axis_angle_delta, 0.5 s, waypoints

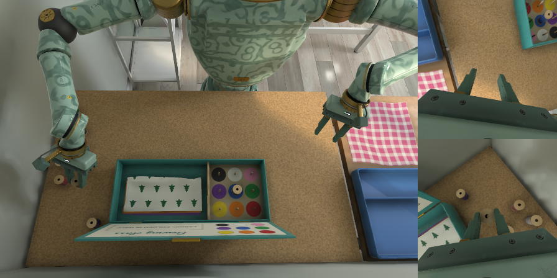R 548 -519 103, 49 -22 -85, -38 -92 1, 29. L 411 242 143, 34 -17 -93, -43 -90 1, 48. Base. Camera 706 -149 842, -37 3 -93, 1 100 3

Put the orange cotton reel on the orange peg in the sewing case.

right position: 2.5 15.6 1.9; rotation: 0.02 -0.01 1.00 13.1; gripper: 2.3
left position: 0.0 0.0 0.0
base: 0.0 0.0 0.0
